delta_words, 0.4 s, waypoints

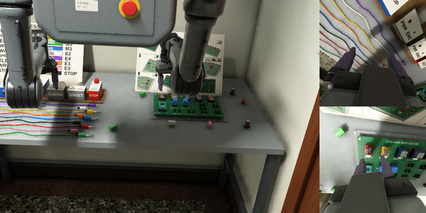R 63 614 1341, 0 100 0, 96 0 28, 43. L -441 594 1221, 0 100 0, 76 0 65, 94. Base. Camera 696, 3 47 88, 100 -5 0

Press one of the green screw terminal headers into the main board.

R left 89 down 8 away 50 ccw 16 L right 0
